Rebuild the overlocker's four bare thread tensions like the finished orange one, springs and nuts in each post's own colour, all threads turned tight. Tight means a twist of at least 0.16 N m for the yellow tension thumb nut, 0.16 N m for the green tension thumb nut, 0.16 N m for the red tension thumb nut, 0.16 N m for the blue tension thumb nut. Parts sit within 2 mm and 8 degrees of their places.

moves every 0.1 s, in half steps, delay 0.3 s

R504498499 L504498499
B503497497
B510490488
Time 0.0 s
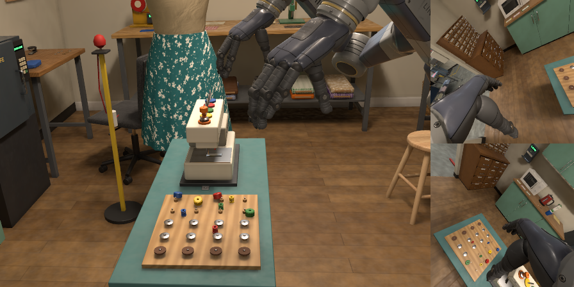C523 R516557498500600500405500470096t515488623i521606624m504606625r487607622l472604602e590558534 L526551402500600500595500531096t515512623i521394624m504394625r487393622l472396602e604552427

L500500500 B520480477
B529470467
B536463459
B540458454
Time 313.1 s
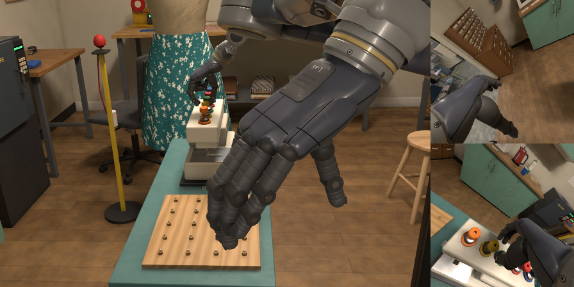C523 R485601581500600500400500508028t513524624i524568626m506567625r490540566l479539560e584521580 L512550334500600500595500531096t515512623i521394624m504394625r487393622l472396602e513512407

R513496493t507507500e510496499
R522498521500490500500e532530504
R515500519500466500500t500501500e535582508
R506500507500446500500e524614504
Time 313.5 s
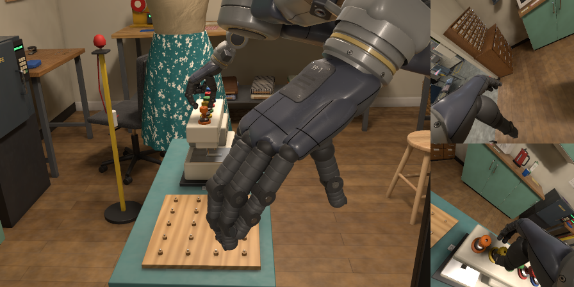C523 R486601575500600500400500508028t515525625i524568626m506568625r490540566l479539560e583517579 L512551333500600500595500531096t515512623i521394624m504394625r487393622l472396602e513512407

R504498499500440500500e503614497
R504498499500460500500
hold
R501498496500498500500
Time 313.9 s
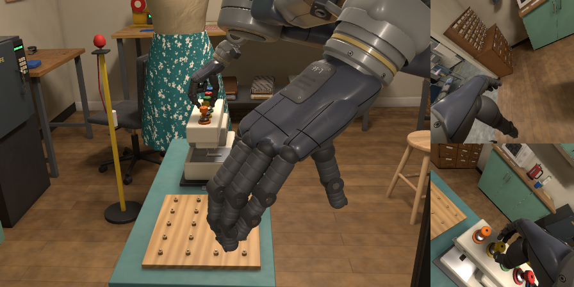C523 R488601578500600500403500475027t515526625i524568626m506568625r490540566l479539560e588538580 L512550334500600500595500531096t515512623i521394624m504394625r487393622l472396602e513512407

hold
Rt500504500i500496500m500497500
Rt500506500i500494500m500495500
R502498500i500494500
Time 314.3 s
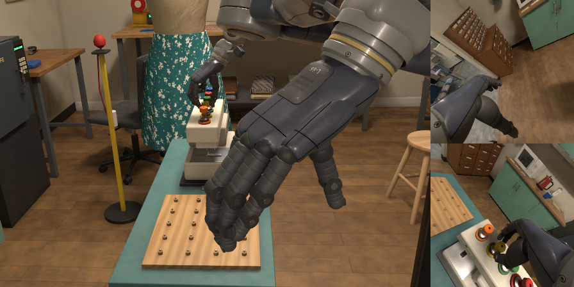C523 R487601578500600500405500468027t515526625i524568626m506568625r490540566l479539560e588541579 L512551334500600500595500531096t515512623i521394624m504394625r487393622l472396602e513512407

Rt499500499i500494499m500495500
Rt500507498i499496499m500498499
Rt501520494i498491497m500493497r500500498l500501498
Rt503532488i498487495m499488494r500500497l501500497
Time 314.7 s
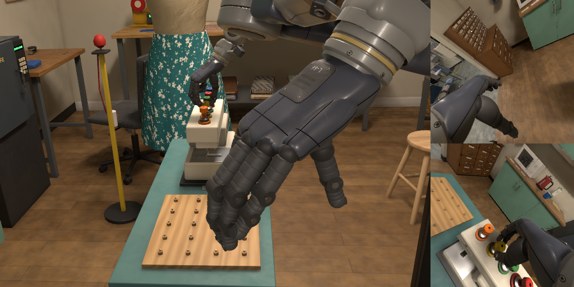C523 R488601578500600500405500469021t515528625i524563626m506564626r490540566l479539560e588540579 L512550334500600500595500531096t515512623i521394624m504394625r487393622l472396602e513512407

Rt504534486i498485494m499487494r500500497l501500497
Rt504533486i497484494m499486493r500500497l501500497
Rr500500497
R500496498500502502500r500500497l500500498
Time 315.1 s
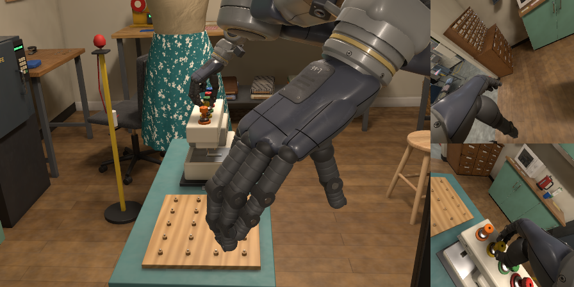C523 R488601578500600500405500468017t515531624i524561625m506563625r490540563l479539557e588541579 L512550334500600500595500531096t515512623i521394624m504394625r487393622l472396602e513512407

R500496500500524500500m500486494r500500497l500500498
R500498500500550500500
R500498500502562500500r500501497l500501498
R502496500502562500500
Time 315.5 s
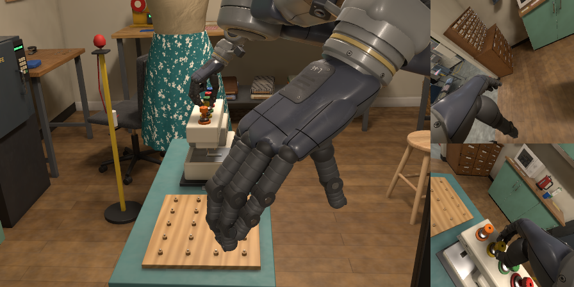C523 R488601578500600500403500475017t515531624i523562625m505563625r490540560l479539554e589539579 L512550334500600500595500531096t515512623i521394624m504394625r487393622l472396602e513512407

R502498501500562500500e486460501
R502498501500564500500m500484493r499501499l500501499
R503498503500564500500
R503498503500566502500
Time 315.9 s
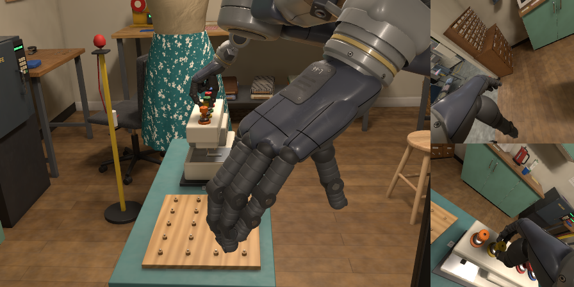C523 R487601577501600500402501520016t514531624i523560625m506564625r490541557l479540552e589529580 L512551333500600500595500531096t515512623i521394624m504394625r487393622l472396602e513512407

R503498505502566500500t508532486r500502499l500501499
R505498505502564500500
R505498505500544500500t511532486i498487495m498483492
R507498504500520500500
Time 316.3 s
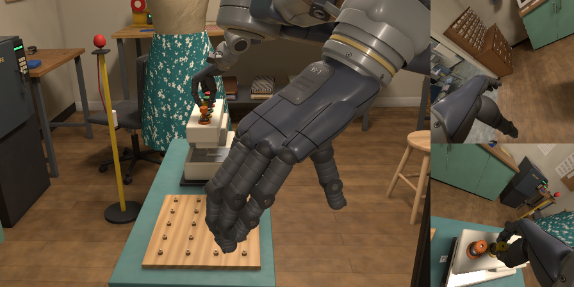C523 R487601577500600500422500563016t511531624i524560625m507564625r490542556l478541551e583530580 L512551333500600500595500531096t515512623i521394624m504394625r487393622l472396602e513511407

hold
R507498504
R504498499500500500500t512532487i497487495m499482492
hold
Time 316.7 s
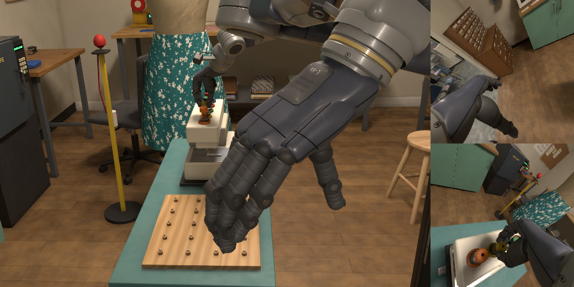C523 R487601577499600500436499576016t511532624i524559625m506565625r490543556l478542551e579532580 L512551333500600500595500531096t515512623i521394624m504394625r487393622l472396602e513511407

R504498501
hold
R502498500500500500500
hold
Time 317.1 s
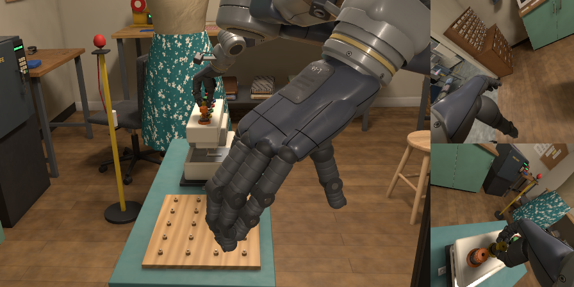C523 R487601577498600500435499576015t514532624i524559625m506565625r490543556l478542551e579532580 L512550334500600500595500531096t515512623i521394624m504394625r487393622l472396602e513511407

hold
hold
Rt511532486m499481491
R502498500500500500500
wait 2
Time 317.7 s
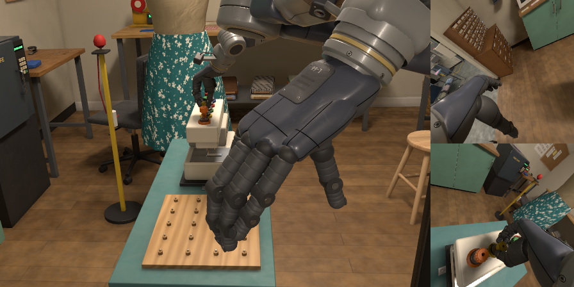C523 R487601577498600500435499576015t514532624i524559625m506565625r490543556l478542551e579532580 L512550334500600500595500531096t515512623i521394624m504394625r487393622l472396602e513511407

hold
R501498498500504500500e496514499
R501498498500506498500e497544497
Re504572493
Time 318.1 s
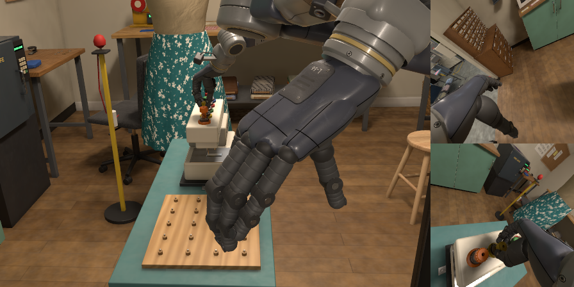C523 R487601577499600500434499575015t516532624i524559625m505564625r490543556l478542551e579532580 L512550334500600500595500531096t515512623i521394624m504394625r487393622l472396602e513511407

Re505586486
Re505590480
Re499588473
Re494584468
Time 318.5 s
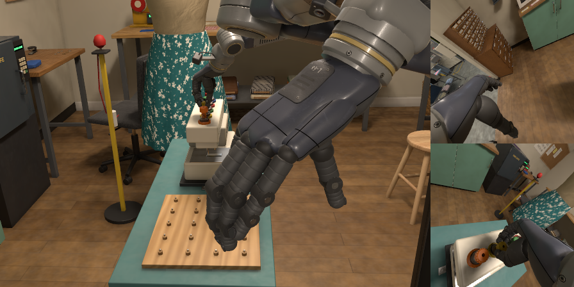C523 R487601577500600500436500576015t516532624i524558625m505564625r490543556l478542551e581546578 L512550334500600500595500531096t515512623i521394624m504394625r487393622l472396602e513511407

Rt508531486e489580464
Re486576460
Re482572455
Re480566452
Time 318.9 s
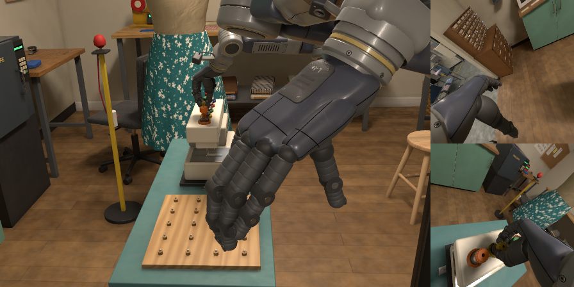C523 R487601577500600500436500576015t516532624i524558625m505565625r490543556l478542551e581564572 L512550334500600500595500531096t515512623i521394624m504394625r487393622l472396602e513511407

Re475560451
Re473554449
Re472548447
Re470542448
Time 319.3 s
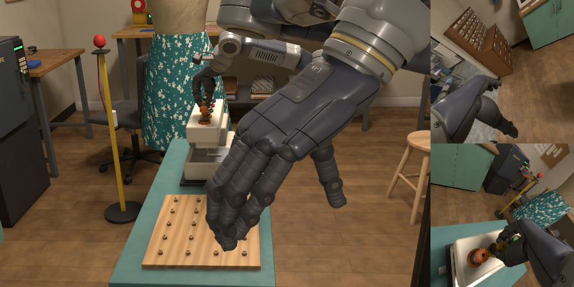C523 R487601577500600500436500576014t516532624i524558625m505565625r490543556l478542551e578579562 L512550334500600500595500531096t515512623i521394624m504394625r487393622l472396602e513511407

R502496500e469538450
R502498501t505519494i498493498m500488495e473528459
R505498503t501503499i500499499m500498499e486512479
R508498506t500499500i500501500m500501500e497502495
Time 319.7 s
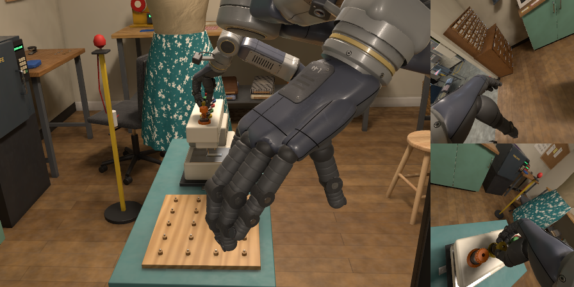C523 R487601577500600500436500576014t516532624i524558625m505565625r490543556l478542551e572589550 L512551334500600500595500531096t515512623i521394624m504394625r487393622l472396602e513511407

R508498506t500498500i500502500m500502500
Rt500497500i500503500m500503500
Rt500494500i500506500m500506500r500499501l500499501
Rt500489500i500512500m500509500r500499502
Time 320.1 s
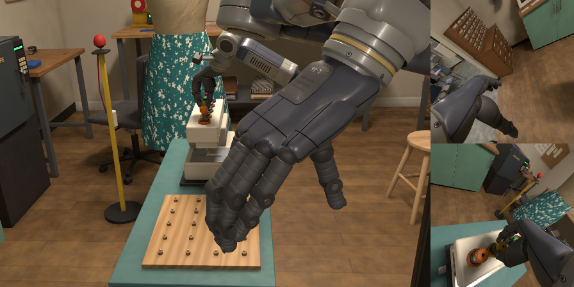C523 R487601577500600500435500576019t515529625i524561625m505566625r490543556l478542551e571591547 L512551333500600500595500531096t515512623i521394624m504394625r487393622l472396602e513511407

Rt500492500i499512500m501505500r500498506l501498505
R501498498t500496500i499506500r500499504l501499504
Rr500499507l501499506
Rt500501500
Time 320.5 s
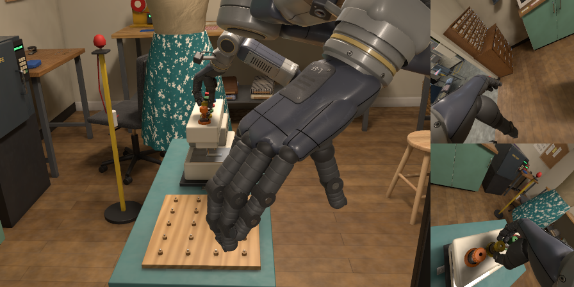C523 R488601578500600500436500577036t516521625i524571625m505574625r490542557l478541552e571591547 L512550334500600500595500531096t515512623i521394624m504394625r487393622l472396602e513511407

Rr500499503l501499503
R502496500r500500502l500500502
Rr500500501l500500501
R502494500
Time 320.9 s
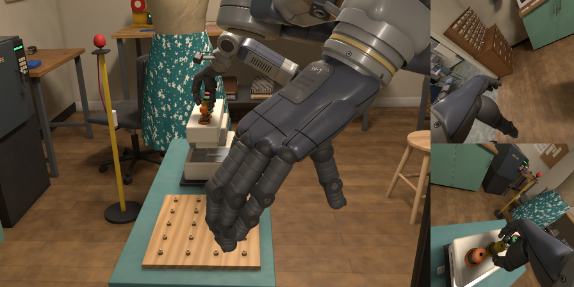C523 R487601578500600500436500577040t515520625i524574625m506574625r490540565l479539558e571591547 L512550334500600500595500531096t515512623i521394624m504394625r487393622l472396602e513511407

R501490498
R501482498
R502472500
R504460499500498500500
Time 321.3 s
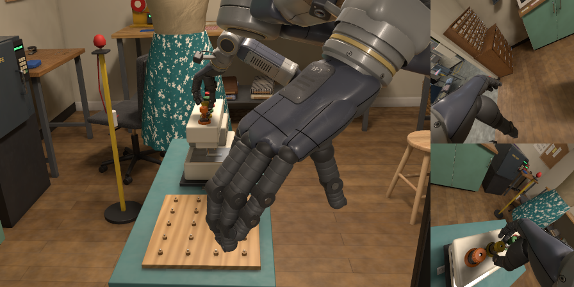C523 R487600578500600500436500577039t515520625i524574625m506574625r490540566l479539560e571591548 L512550334500600500595500531096t515512623i521394624m504394625r487393622l472396602e513511407

R504452499500490500500
R508450498500482500500
R520458497500474500500
R531470498500468500500
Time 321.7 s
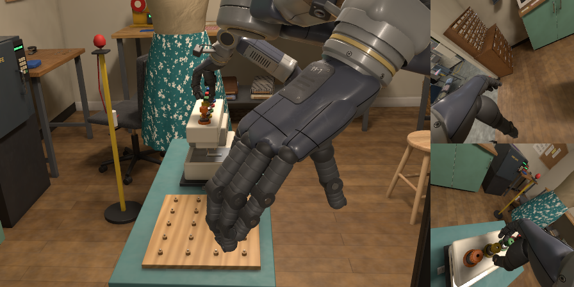C523 R488592578500600500434500575039t515520625i524574625m506574625r490540566l479539560e568588551 L512550334500600500595500531096t515512623i521394624m504394625r487393622l472396602e513511407

R537480499500468500500
R536486497500468500500e531500507
R536490497500468500500
R536492497500468500500
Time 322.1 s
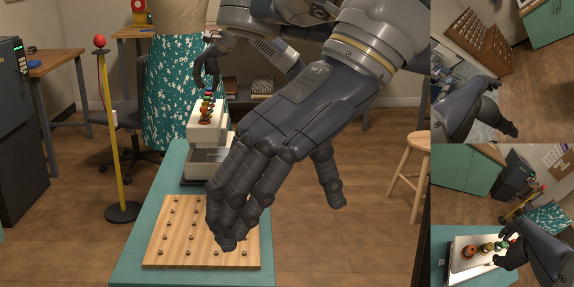C523 R492586578500600500421500561039t515520625i524574625m506574625r490540566l479539560e572586553 L512550334500600500595500531096t515512623i521394624m504394625r487393622l472396602e513511407

R536492495500466500500
R538492497500466500500
R540494496500468500500
R540494496498470500500
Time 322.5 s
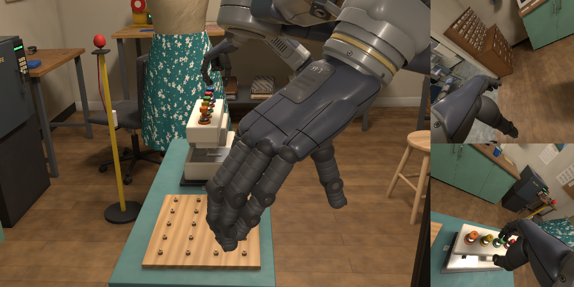C523 R499584577500600501408499540039t515520625i524574625m506574625r490540566l479539560e578587554 L512550334500600500595500531096t515512623i521394624m504394625r487393622l472396602e513511407

R538494497498474499500
R534494497500480498500
R526494498500486500500
R518496498500492500500
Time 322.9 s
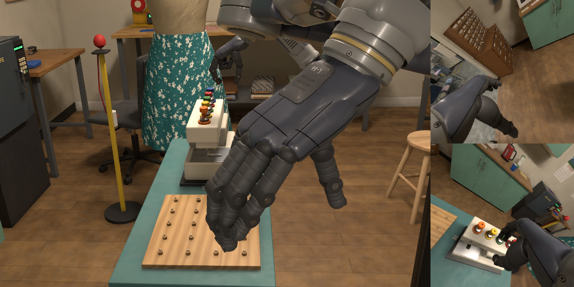C523 R508583576500600500401500517039t515520625i524574625m506574625r490540566l479539560e582587554 L512550334500600500595500531096t515512623i521394624m504394625r487393622l472396602e513511407

R510498498
hold
hold
R492502500t500502500m500499500
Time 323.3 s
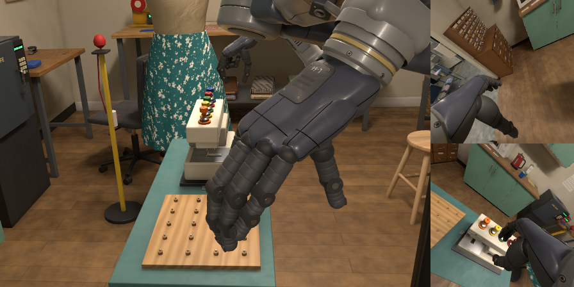C523 R512582576500600500400500508039t515520625i524574625m506574625r490540566l479539560e584587554 L512550334500600500595500531096t515512623i521394624m504394625r487393622l472396602e513511407

R480506501t500507499i500498500m500497499r500500499l500500499
R465510501t499502500i500497500m500497500r500499500l501500500
R452514504t500505499m500497499r500500499e482490509
R437520504t500498500m500499500r500500501e474488513
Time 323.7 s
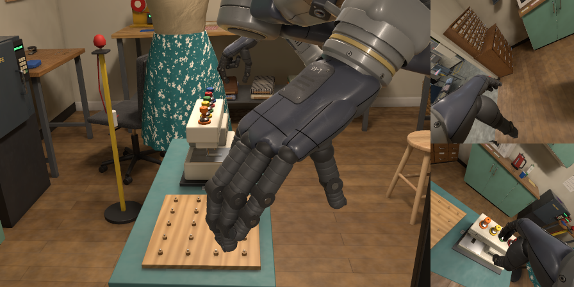C523 R511582576500600500400500508038t516521625i524574625m506574625r490540566l479539560e583587554 L512550334500600500595500531096t515512623i521394624m504394625r487393622l472396602e513511407

R429524504
R429534504
R437542505
R464548503
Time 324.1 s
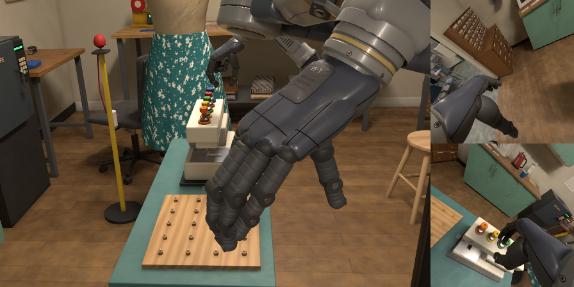C523 R499587577501600500400501508032t515524624i523571625m506571625r490540566l479539559e577585556 L512551334500600500595500531096t515512623i521394624m504394625r487393622l472396602e513512407

R489548499
R501538498
R504524499
R502512500
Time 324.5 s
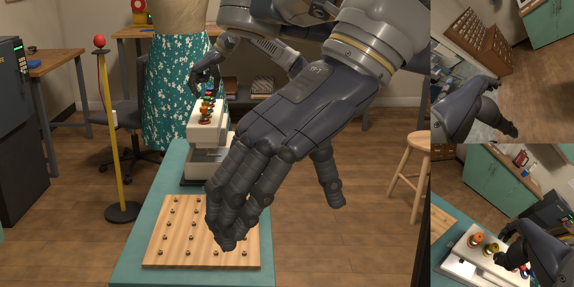C523 R487596578501600500400501508033t515523624i523571625m506571625r490540566l479539560e574587554 L512550334500600500595500531096t515512623i521394624m504394625r487393622l472396602e513511407

hold
hold
hold
Rt500503500i500497500m500497500
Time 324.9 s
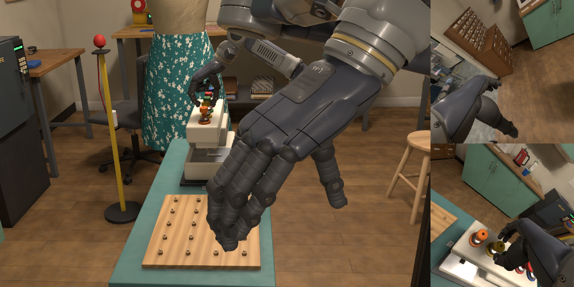C523 R487601578500600500400500508033t515523624i523571625m506571625r490540566l479539560e575588552 L512550334500600500595500531096t515512623i521394624m504394625r487393622l472396602e513511407

Rt500504500i500496500m500496500
R504496499i500496500m500496500
Rt500503500i500496500m500496500
Rt500503500i500496500m500496500
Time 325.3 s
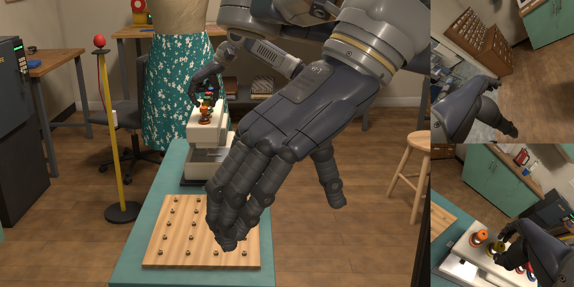C523 R487601578500600500400500508027t515526624i523568625m506568625r490540566l479539560e575588552 L512550334500600500595500531096t515512623i521394624m504394625r487393622l472396602e513511407

Rt500503500i500496500m500496500
Rt500504500i500496500m500496500
Rt500504499i500498499m500498499r500500499
Rt501517495i499493498m500493497r500500497l500500498
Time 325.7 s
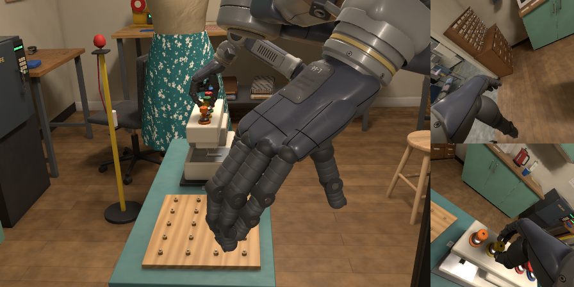C523 R487601578500600500400500508021t516528624i524564626m506564626r490540566l479539560e575588552 L512550334500600500595500531096t515512623i521394624m504394625r487393622l472396602e513511407

Rt502528489i498487495m500487494l500500497
Rt503530488i498485495m499486494r500500497
Rt502527490i498486495m499486494r500500497l501500497
Rt501520493i498489496m500489495r500500497
Ri498489497m500490496r500500497l500501498
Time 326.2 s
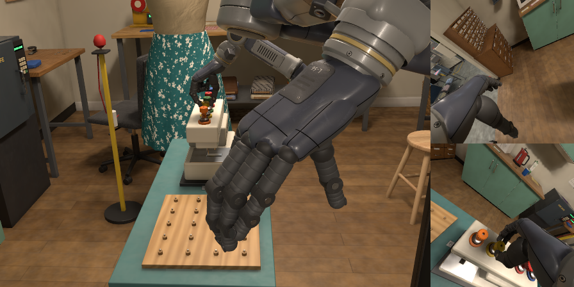C523 R488601578500600500400500508017t516531624i524563625m506563625r490540563l479539557e575588552 L512550334500600500595500531096t515512623i521394624m504394625r487393622l472396602e513511407

R502498500500504500500t501521493r500500497l500500498
R502498500500526500500l500500498
R502498500500550500500r500501497l500501498
R502498500500562500500e497512480
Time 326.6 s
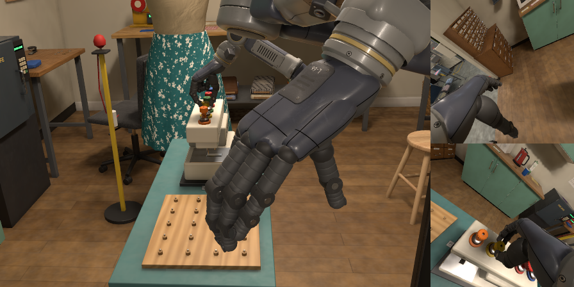C523 R488601578500600500400500509018t516530624i524562625m506563625r490540560l479540554e575588552 L512550334500600500595500531096t515512623i521394624m504394625r487393622l472396602e513511407

R502498500500564500500
R502498501500564500500t507523492m500488495r499501499l500501499
R502498501502560500500t510526490i497489496m500486494
R503498503502538500500t513528489i497489495m500484493r500502499l500501499
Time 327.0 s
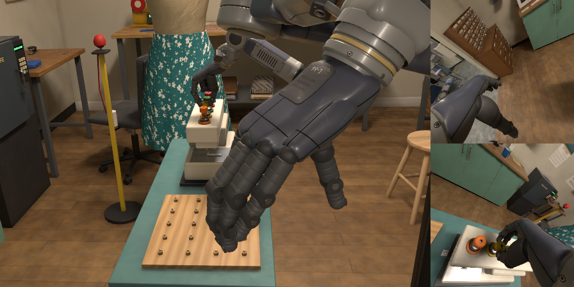C523 R487601578500600500413500549016t510531623i524561625m506563625r490541557l479541552e574591547 L512551333500600500595500531096t515512623i521394624m504394625r487393622l472396602e513511407

Rt514530488i497488495
R505498503500504500500
Rt516530487m498483492
hold
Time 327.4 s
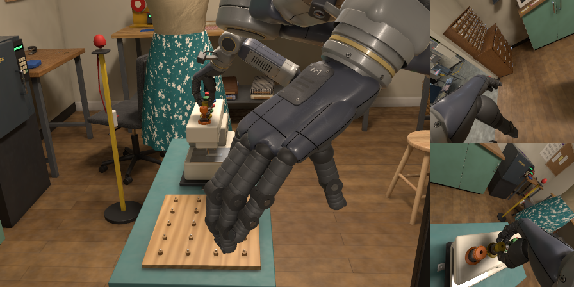C523 R487601577500600500430500571015t508531623i524559624m507563625r490542556l478542551e571592545 L512551333500600500595500531096t515512623i521394624m504394625r487393622l472396602e513511407

hold
R502498500500500500500t517530487
hold
Rt518530487i496487495
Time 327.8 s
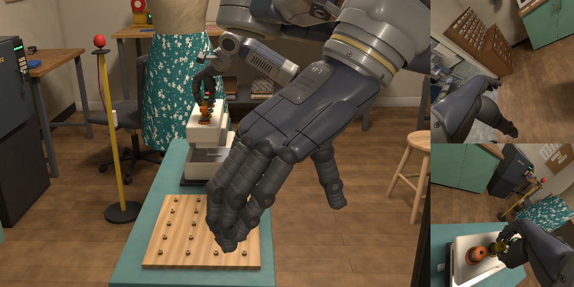C523 R487601577500600500430500571015t508532623i525560624m505563625r490543556l478542551e571592545 L512551333500600500595500531096t515512623i521394624m504394625r487393622l472396602e513511407

hold
Rt511519494i498492497m500490496
Rt500504499i500498499m500498499
Rt498499500i501501500m500501500
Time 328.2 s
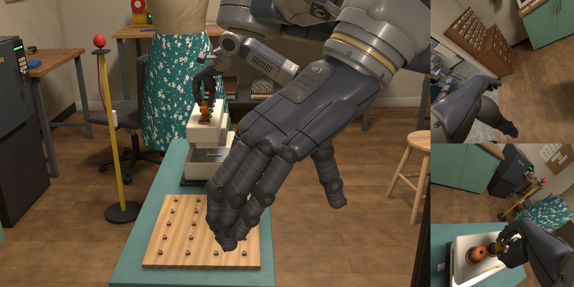C523 R487601577500600500429500571015t511531623i524560625m505563625r490543556l478542551e571592545 L512550334500600500595500531096t515512623i521394624m504394625r487393622l472396602e513511407

Rt499498500i500502500m500502500
Rt500497500i500503500m500503500
Rt501494500i500506500m500506500r500499501l500499501
Rt504493500i500509500r500497503
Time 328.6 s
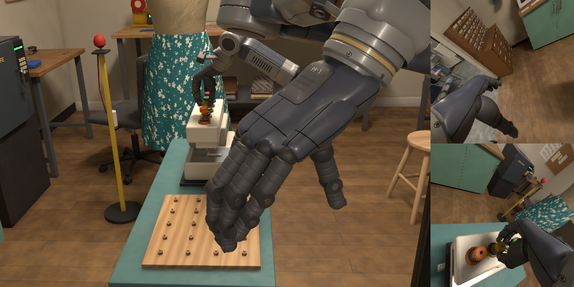C523 R487601578500600500430500571020t509529624i525562625m505565625r490543556l478542551e571592545 L512551334500600500595500531096t515512623i521394624m504394625r487393622l472396602e513511407

Rt505496500i499507500m501503500r500498506l501498505
Rt504498501m501501500r500499504l500499503
Rr500500503l501498504
Rt501500501r500500502l501498503
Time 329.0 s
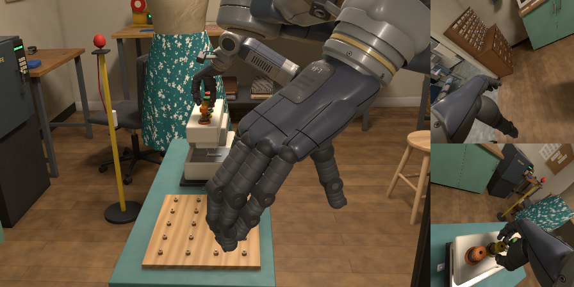C523 R487601578500600500430500571033t512522624i524570625m505571625r490540559l478540553e571592545 L512550334500600500595500531096t515512623i521394624m504394625r487393622l472396602e513511407

Rt501501500l501499503
Rr500500502
Rr500500502
Rr500500502l500500501
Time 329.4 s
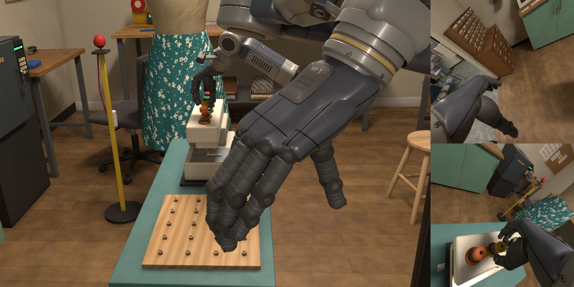C523 R487601578500600500430500571034t514523624i524571625m506571625r491540564l479538558e571592545 L512550334500600500595500531096t515512623i521394624m504394625r487393622l472396602e513511407

hold
Rr500500501l500501501
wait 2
R504494501t500497500i500502501m500503500
R505486503
R505472503
R504460501
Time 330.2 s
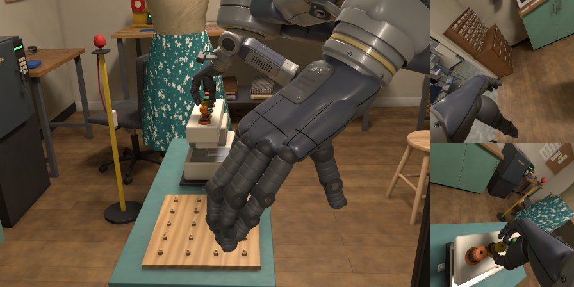C523 R487600578500600500430500571036t514521624i524573625m506573625r491540566l479539559e571592545 L512550334500600500595500531096t515512623i521394624m504394625r487393622l472396602e513511407

R504450499500492500500
R505446497500482500500
R520454497500474500500
R536468497500468500500
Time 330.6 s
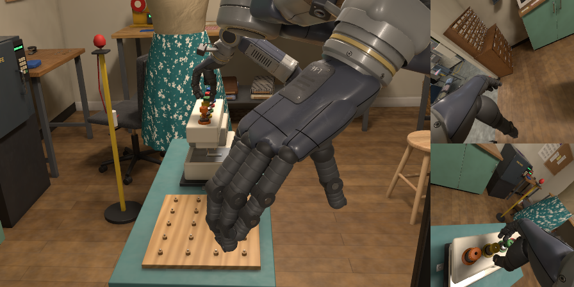C523 R488593578500600500428500570039t514520624i524573626m506574625r491540566l479539559e568589549 L512550334500600500595500531096t515512623i521394624m504394625r487393622l472396602e513511407

R543480497500466500500
R543486497500466500500e531500507
R542490496500466500500e531500507
R544492495500464500500
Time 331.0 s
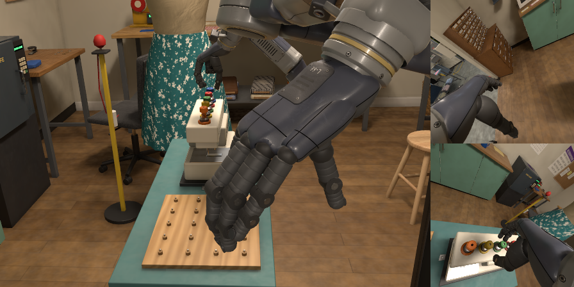C523 R494585578500600501415500552039t514520624i524573626m506574625r491540566l479539559e571587552 L512550334500600500595500531096t515512623i521394624m504394625r487393622l472396602e513511407

R544492495498464500500
R545490497498466500500
R545492497500472498500
R541494498500478498500
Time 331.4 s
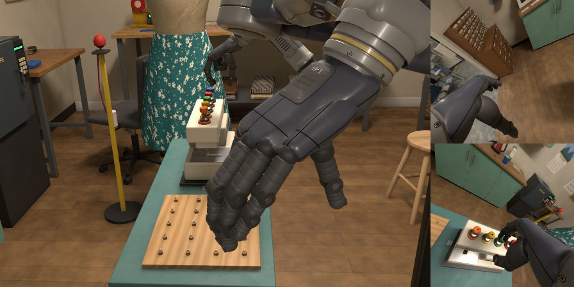C523 R504583577499600500403499524039t514520624i524573626m506574625r491540566l479539559e578588552 L512550334500600500595500531096t515512623i521394624m504394625r487393622l472396602e513511407

R532494496500484500500
R524494496500490500500
R514496499
hold
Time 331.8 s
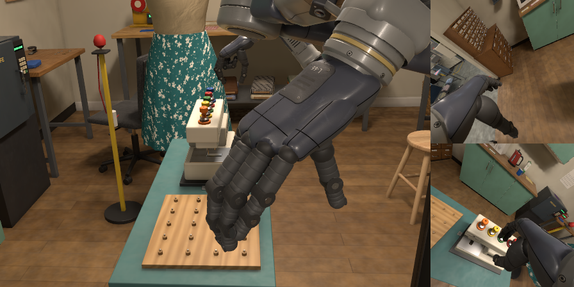C523 R511582576500600500400500510039t514520624i524573626m506574625r491540566l479539559e582588552 L512550334500600500595500531096t515512623i521394624m504394625r487393622l472396602e513511407

hold
hold
hold
hold
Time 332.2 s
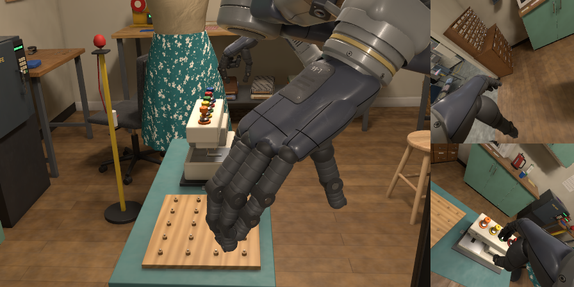C523 R512582576500600500400500508039t514520624i524573626m506574625r491540566l479539559e582588552 L512550334500600500595500531096t515512623i521394624m504394625r487393622l472396602e513511407

hold
hold
hold
hold
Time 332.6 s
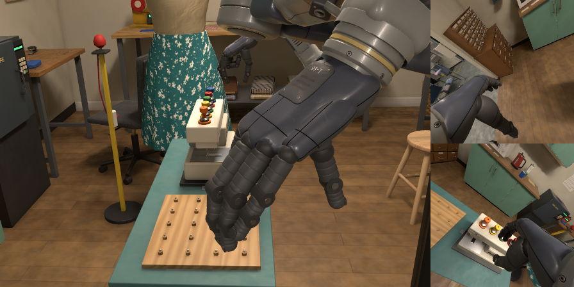C523 R512582576500600500400500508039t514520624i524573626m506574625r491540566l479539559e582588552 L512550334500600500595500531096t515512623i521394624m504394625r487393622l472396602e513511407

hold
hold
hold
hold
